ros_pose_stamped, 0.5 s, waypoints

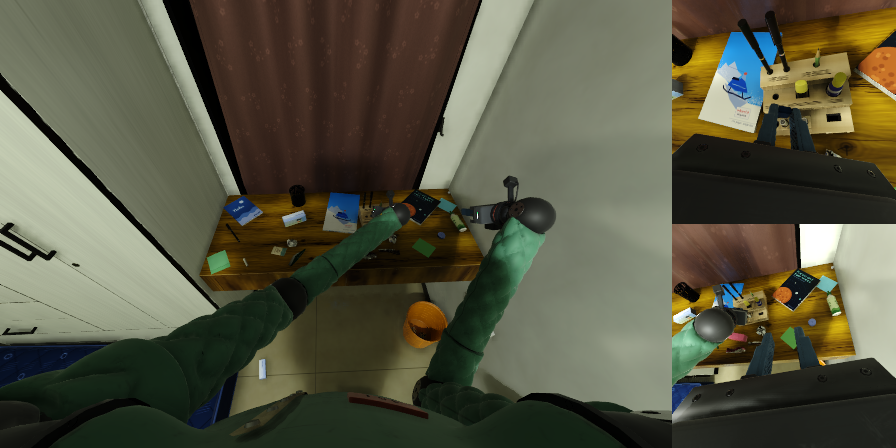R 666 -437 358, 73 10 -68, 14 -99 0, 29. L 884 -195 107, 66 22 -72, -8 -93 -35, 17. Base. Camera 141 -5 911, 65 0 -76, -1 -100 0
right_pose: {position: {x: 0.6660, y: -0.4367, z: 0.3581}, orientation: {x: -0.913, y: -0.061, z: -0.402, w: 0.030}}
right_gripper: {position: 0.0294}
left_pose: {position: {x: 0.8840, y: -0.1951, z: 0.1070}, orientation: {x: -0.923, y: 0.097, z: -0.341, w: 0.152}}
left_gripper: {position: 0.0175}
base: {forward: 0.0000, left: 0.0000, turn_left: 0.000}

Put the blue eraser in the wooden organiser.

right_pose: {position: {x: 0.6662, y: -0.4367, z: 0.3580}, orientation: {x: -0.913, y: -0.062, z: -0.402, w: 0.030}}
left_pose: {position: {x: 0.8885, y: -0.2610, z: 0.0985}, orientation: {x: -0.914, y: -0.038, z: -0.400, w: 0.046}}
left_gripper: {position: 0.0000}
base: {forward: -0.0005, left: 0.0004, turn_left: 0.000}
